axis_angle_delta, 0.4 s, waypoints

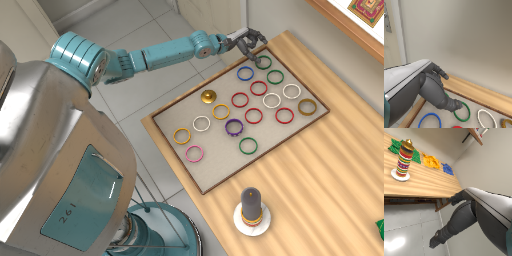R 526 -316 306, 0 0 -100, 99 15 0, 96, tips 15 -12 123, 21 106 124, 4 106 125. L 293 699 111, 80 3 -60, 4 -100 1, 45, tips 15 -6 125, 15 -87 125, 6 -44 74. Base. Camera 536 -84 1119, -31 38 -87, 91 38 -15

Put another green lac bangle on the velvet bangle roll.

right position: 0.0 0.0 0.0
left position: -0.9 2.7 -6.9; rotation: 0.05 0.00 1.00 6.4; gripper: 4.5; thumb: 0.0 -0.1 0.0; index: 0.0 0.0 0.0; middle: 0.0 0.0 0.0
